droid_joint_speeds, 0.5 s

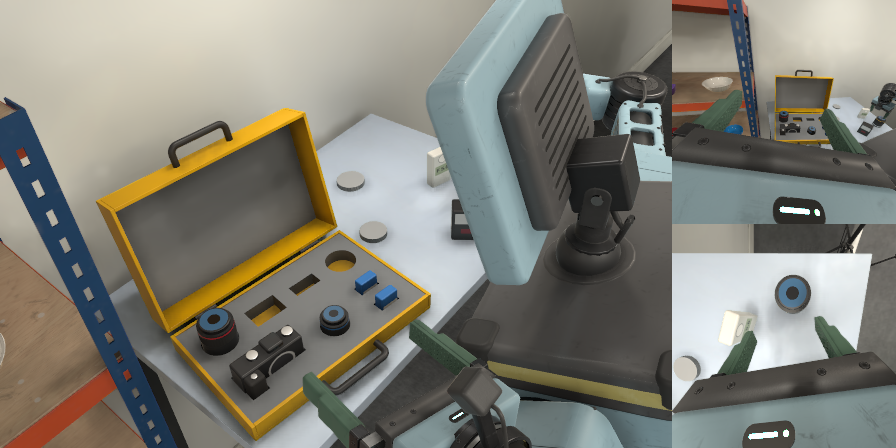R joints 102 85 -83 113 -110 103 111, 378 -547 120, 3 -40 -92, -100 -5 -1, 82. L joints 74 81 44 143 115 -90 -140, 177 300 488, 91 -40 -9, -41 -90 -17, 110. Torso joints 489. Base. Camera -10 612 961, 42 -63 -65, -87 -49 -8

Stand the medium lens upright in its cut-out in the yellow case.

[-0.09, 0.11, -0.01, -0.21, -0.05, -0.08, 0.03, 0.25, 0.00, 0.00, 0.00, 0.00, 0.00, 0.00, 0.00, 0.00, 0.000, 0.000, 0.000, 0.000]
